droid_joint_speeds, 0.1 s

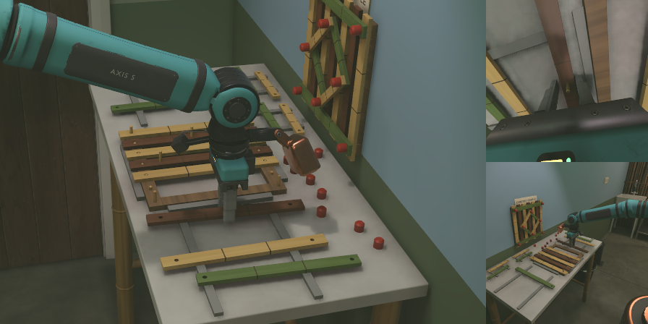R joints 21 18 94 0 68 1, 765 -272 21, 0 0 -100, 38 92 0, 33. Camera 56 -1249 853, 52 68 -52, 81 -58 4

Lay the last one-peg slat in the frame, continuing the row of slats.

[0.00, 0.01, 0.00, 0.01, 0.00, 0.00, 1.00]
